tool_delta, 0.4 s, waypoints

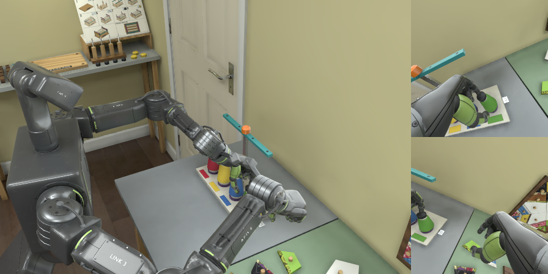R 182 782 793, -12 95 28, 91 -1 41, 19, tips 15 23 124, 15 70 125, 6 44 74, -10 40 66, -22 39 59. L 99 837 982, 11 98 -13, -80 1 -60, 26, tips 15 -18 124, 15 -75 124, 6 -43 74, -10 -40 66, -22 -39 59. Base. Camera 978, -2 55 84, 100 3 0

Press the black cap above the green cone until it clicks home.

R499500501500500500499t500499500i500500500m500500500r500500500l500500500 L497502517498499500501t500500500i500499502m500500499r500500500l501500501
